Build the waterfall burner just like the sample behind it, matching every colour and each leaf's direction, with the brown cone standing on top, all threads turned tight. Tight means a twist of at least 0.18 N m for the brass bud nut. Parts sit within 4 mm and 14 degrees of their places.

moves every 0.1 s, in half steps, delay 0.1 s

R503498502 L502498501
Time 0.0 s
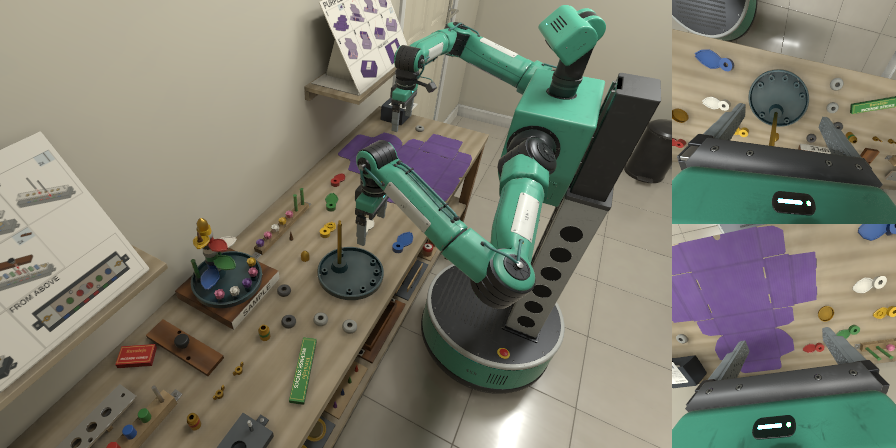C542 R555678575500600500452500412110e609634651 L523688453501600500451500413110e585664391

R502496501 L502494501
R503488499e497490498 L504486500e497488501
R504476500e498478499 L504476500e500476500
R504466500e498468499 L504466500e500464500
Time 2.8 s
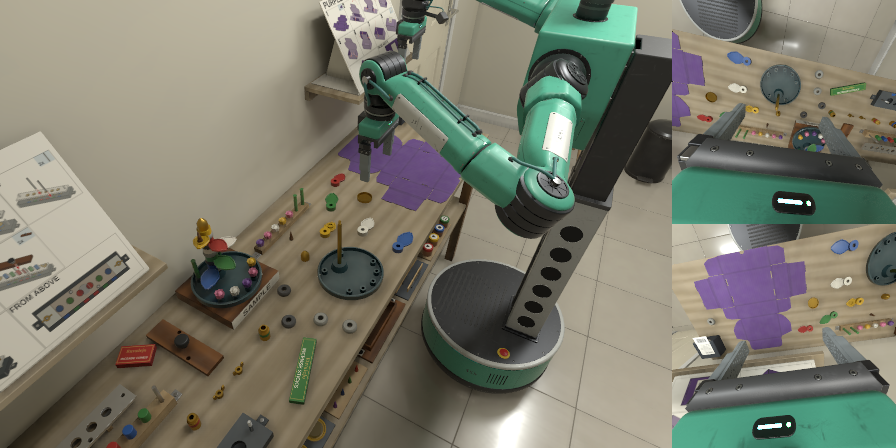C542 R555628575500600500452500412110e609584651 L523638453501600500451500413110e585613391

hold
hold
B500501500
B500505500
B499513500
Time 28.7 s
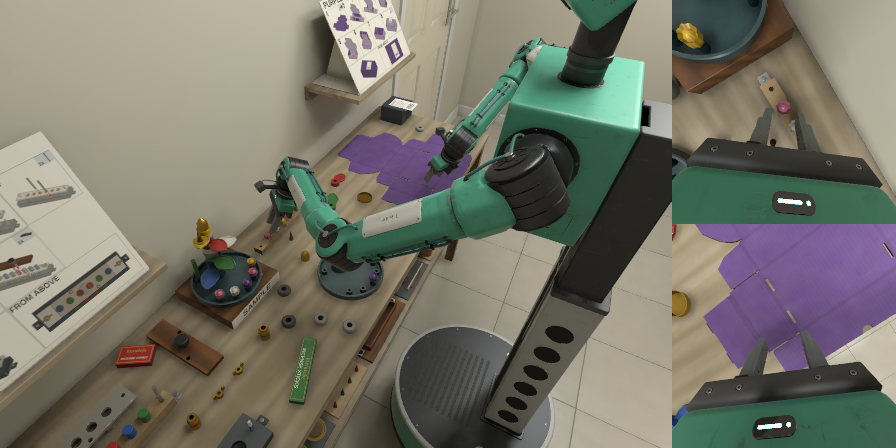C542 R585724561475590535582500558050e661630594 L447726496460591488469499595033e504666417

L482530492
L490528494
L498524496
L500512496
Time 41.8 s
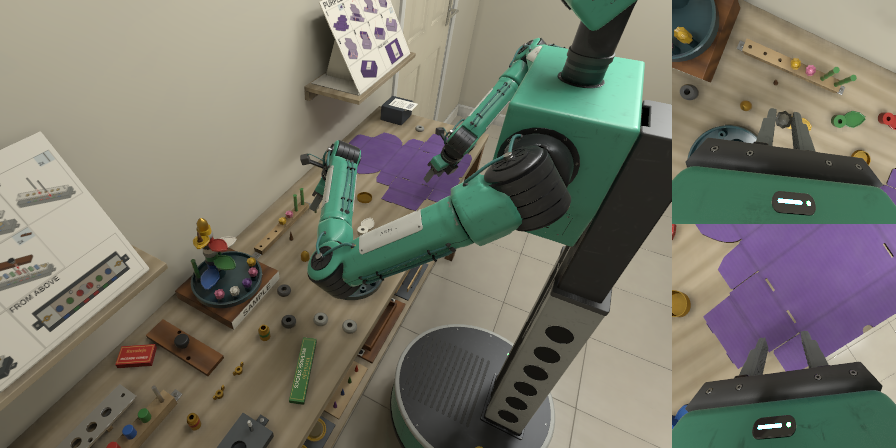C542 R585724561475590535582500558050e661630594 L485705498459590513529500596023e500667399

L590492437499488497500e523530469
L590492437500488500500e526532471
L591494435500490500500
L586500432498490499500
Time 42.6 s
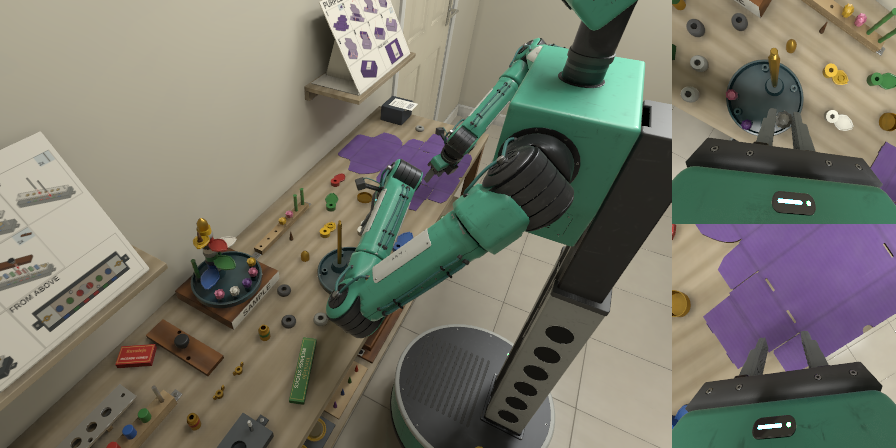C542 R585724561475590535582500558050e661630594 L521706468458590507514499599023e510678383

L516562414498496499500
L507558425
L503548439500498500500
L503536455
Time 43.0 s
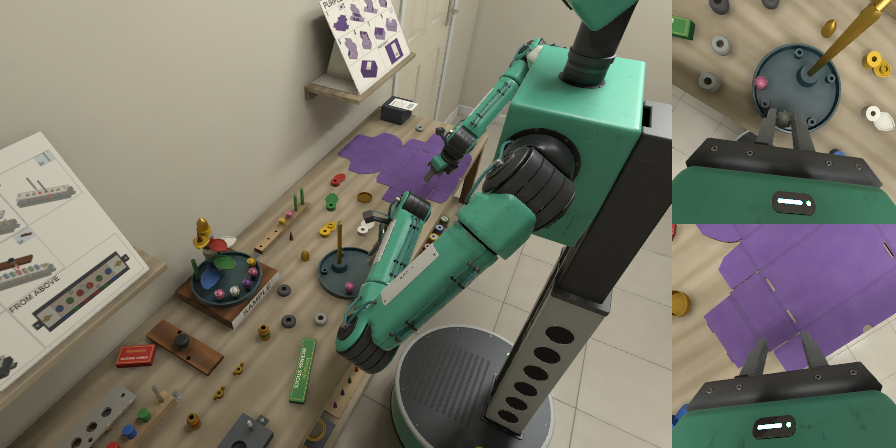C542 R585724561475590535582500558050e661630594 L524719451458591505512500599023e515678364

L502526469
L501518478
L500512484500498500500
L500506488
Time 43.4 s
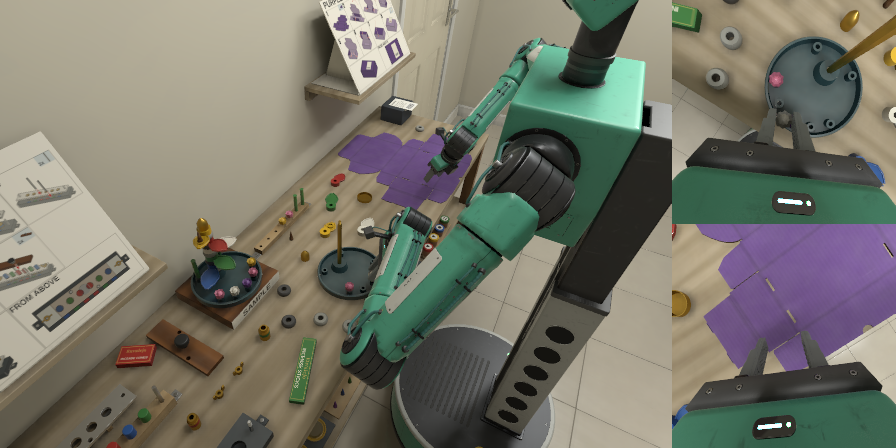C542 R585724561475590535582500558050e661630594 L524724445458591505511500599023e517676355

L501502494
L502500497
L501500498
hold
hold
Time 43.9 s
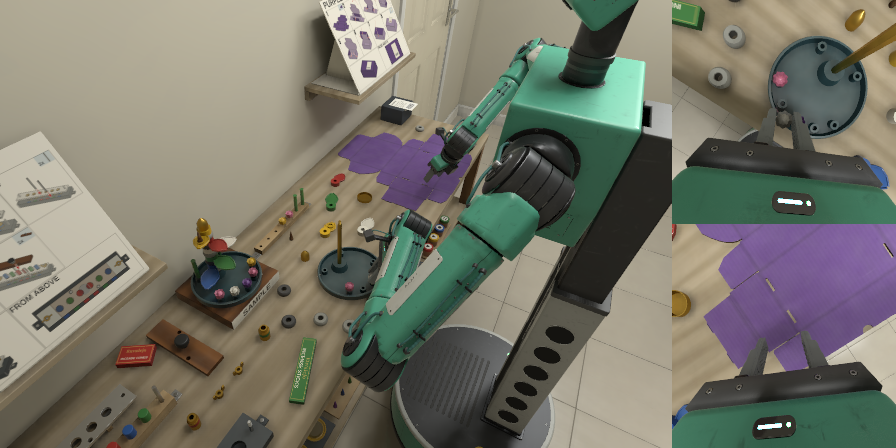C542 R585724561475590535582500558050e661630594 L524725444458591505510500599023e517676354

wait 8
L488504500
L478510499
L473512498
L476512497
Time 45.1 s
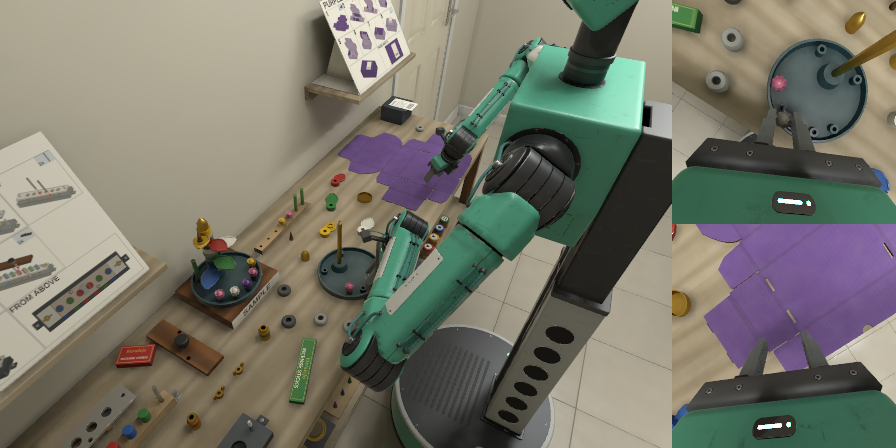C542 R585724561475590535582500558050e661630594 L522726444458591504510500599023e516675353

L486514496
L497514498
L501514498
L501516498
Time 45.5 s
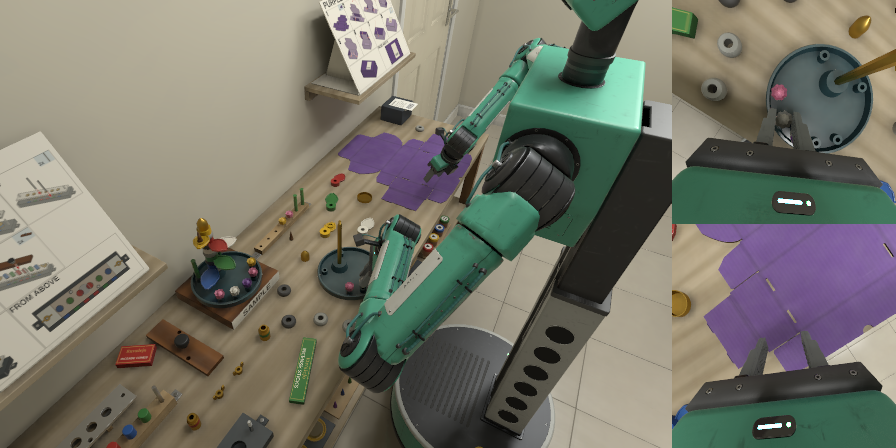C542 R585724561475590535582500558050e661630594 L518729444458591505510500599023e516674352

L501518498
L501516498
L501510498
hold
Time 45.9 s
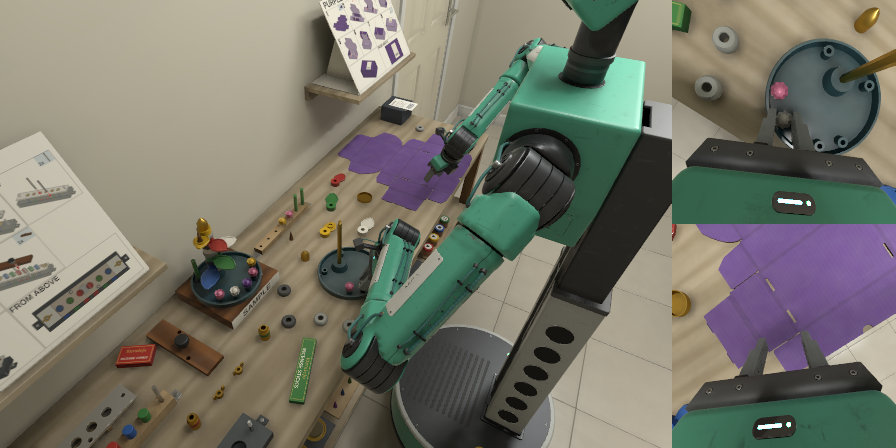C542 R585724561475590535582500558050e661630594 L518733444458591504510500599023e517675352

hold
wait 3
L501502498500500500506
hold
L501502498
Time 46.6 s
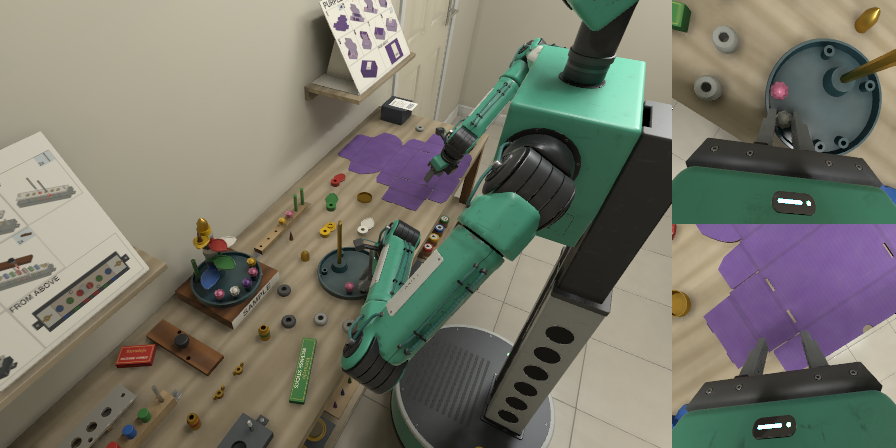C542 R585724561475590535582500558050e661630594 L518733444458590504510500599029e517675353

hold
L501490498
L501476498
L499464513500502500503
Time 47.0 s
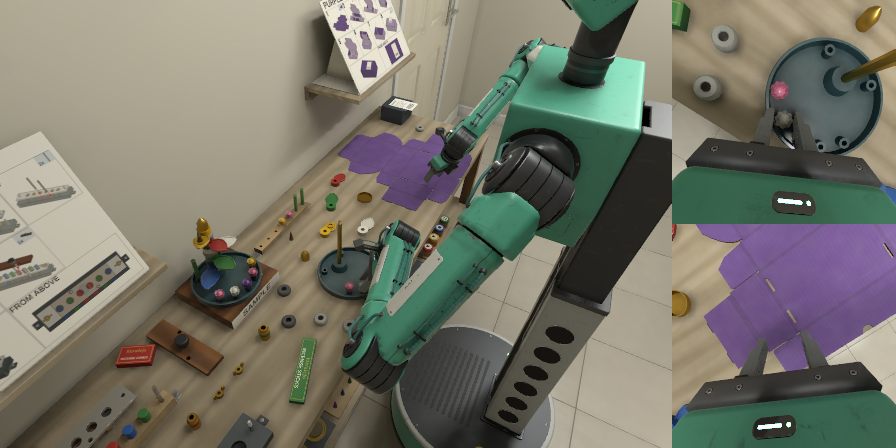C542 R585724561475590535582500558050e661630594 L518733444458591504510500599029e517675353

L497456540
L496456567500502500500
L492464588500504500500
L492472600500504500503
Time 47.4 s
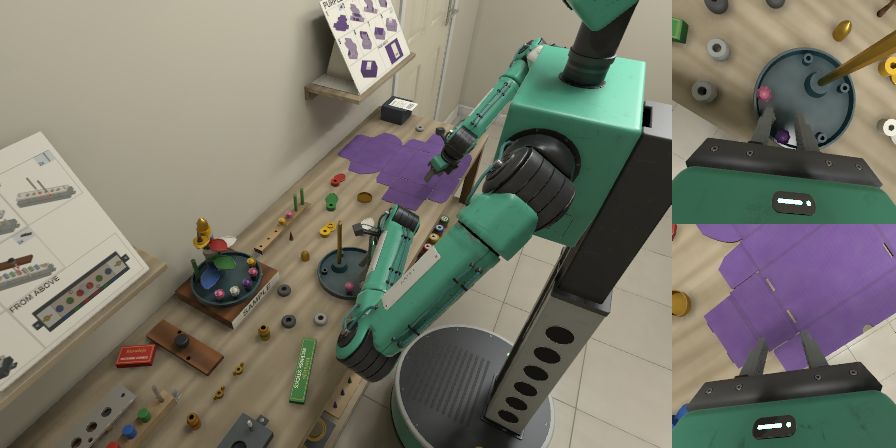C542 R585724561475590535582500558050e661630594 L517725453458591505511500599032e514676361

L491474602500504500500
L485476600501506498500
L476480597501506498500
L457486589502510501500
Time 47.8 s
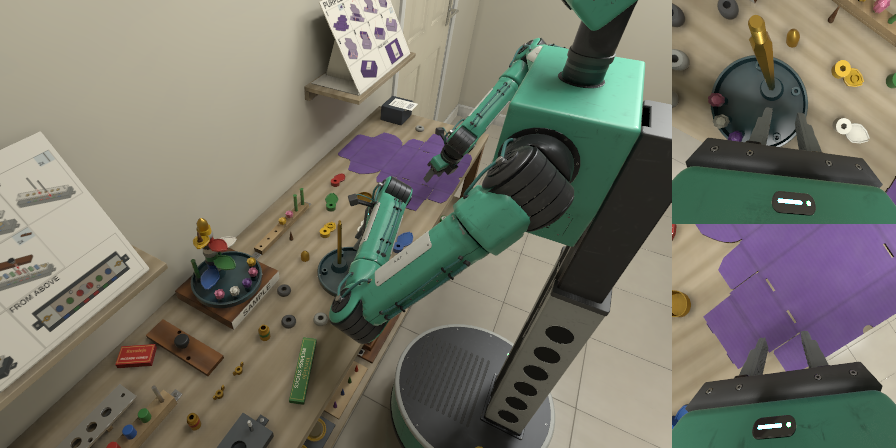C542 R585724561475590535582500558050e661630594 L515719475459591506515500599035e511679383

L438494577502514501500e484482555
L421500563502516501500e480478537
L411508550502516501500
L403512538500518500500
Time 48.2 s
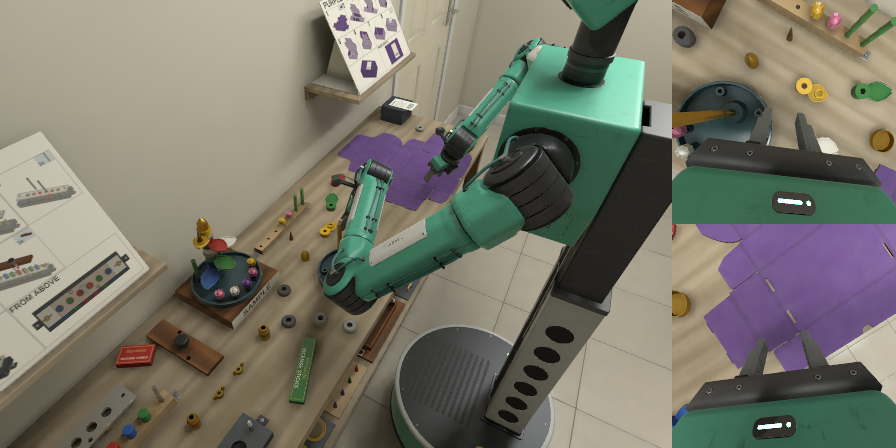C542 R585724561475590535582500558050e661630594 L502718493459591510524500597035e507675396

L403514536501518498500
L403514536503518499500
L404514537502518501500
L412512532502518501500
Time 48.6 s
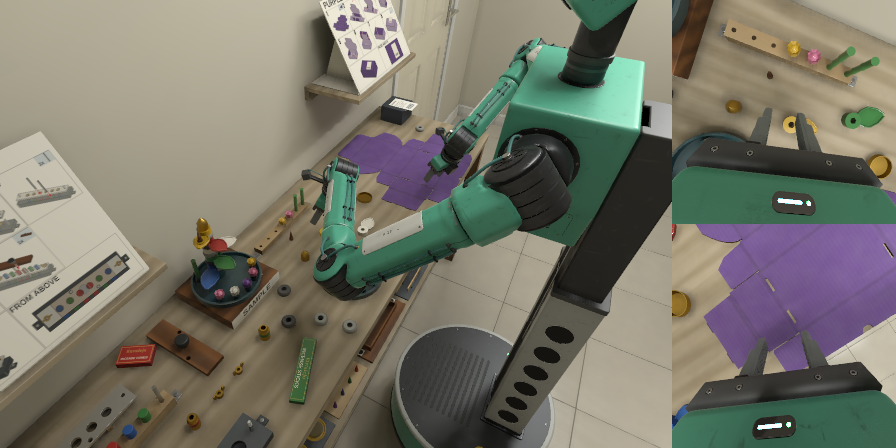C542 R585724561475590535582500558050e661630594 L481722503461591515537500593035e502669401

L424510527502516501500
L442506519502512501500
L458504512502508501500
L468502507502504501500
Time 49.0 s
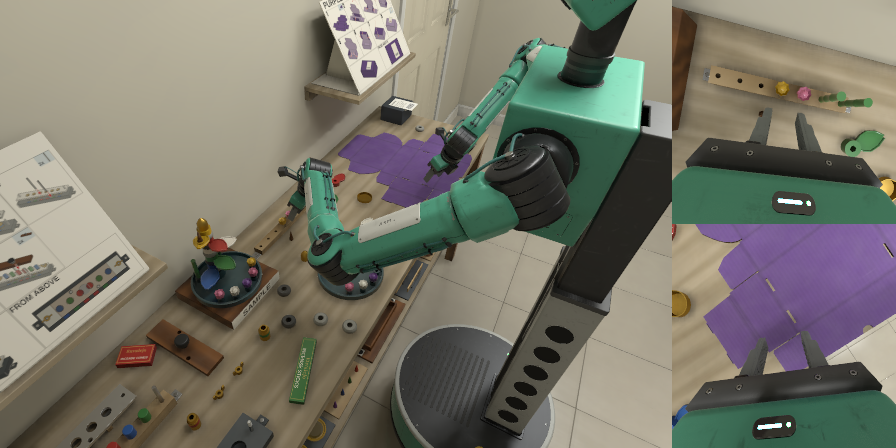C542 R585724561475590535582500558050e661630594 L464724510463591520547500588035e500664407

L479502504500504500500
L486500504
hold
L498498499
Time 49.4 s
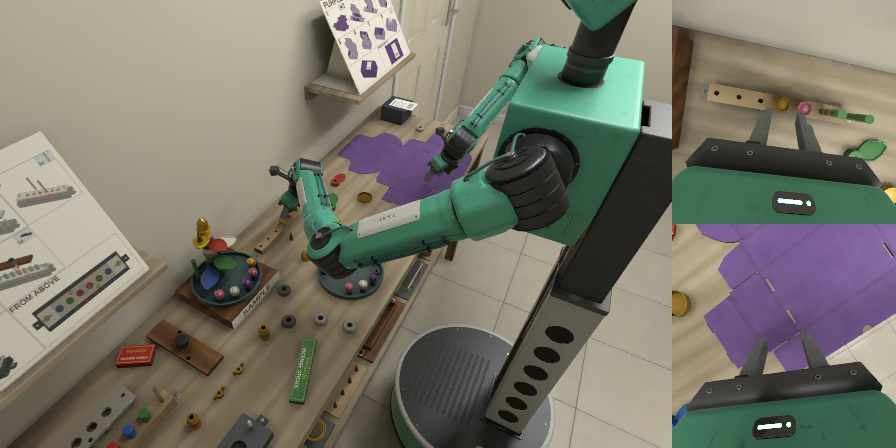C542 R585724561475590535582500558050e661630594 L459725512464591521550500587035e499663410

hold
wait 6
L500498496
hold
hold
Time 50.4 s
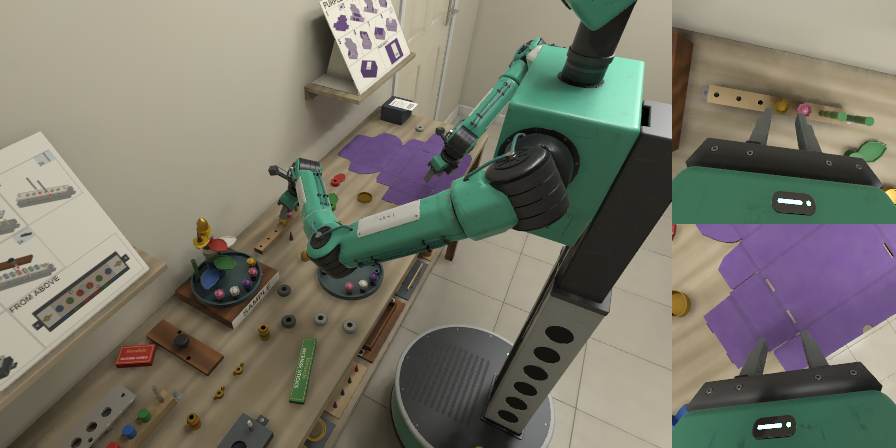C542 R585724561475590535582500558050e661630594 L459725512464591521550500587035e499663410

hold
L494506499
L485516503502500501497
L481526505
L482532503
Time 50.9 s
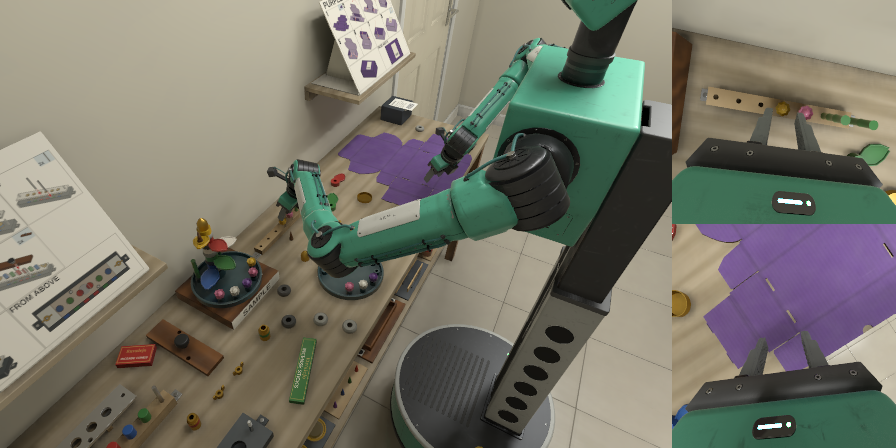C542 R585724561475590535582500558050e661630594 L457727512464591521550500587032e500663411

L490530501
L497522498
L500512496
hold
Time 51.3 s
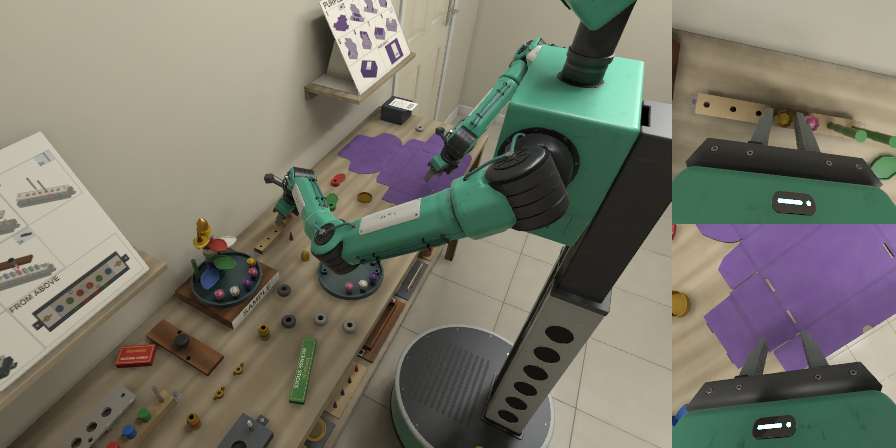C542 R585724561475590535582500558050e661630594 L454733513464591521550500587032e501664414

hold
L501498498500500500497
hold
L501496498500500500497
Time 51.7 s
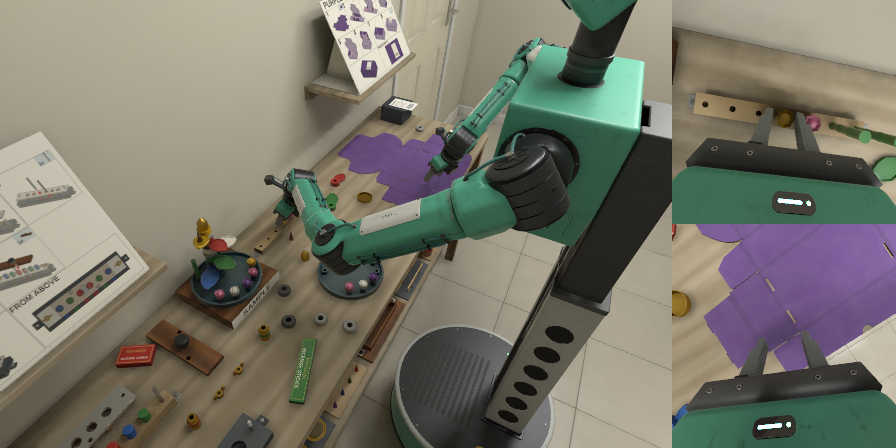C542 R585724561475590535582500558050e661630594 L454734513464591521550500587029e502665414

hold
L501498498500500500497
hold
L502498497500500500497
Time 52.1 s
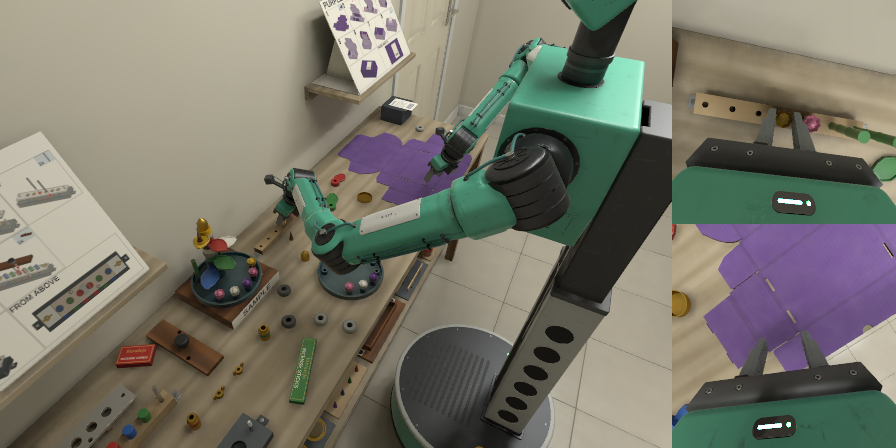C542 R585724561475590535582500558050e661630594 L454734513464591521550500587024e502665414

hold
hold
hold
L501486498
L501472498
